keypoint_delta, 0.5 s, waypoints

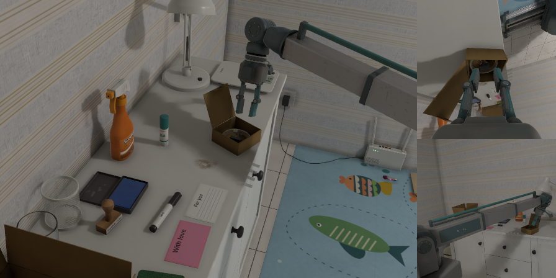R 156 733 1185, -10 92 -37, 84 -12 -53, 30. Camera 1619, 4 58 81, 100 -6 0

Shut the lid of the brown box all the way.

R508489601471455432449442433
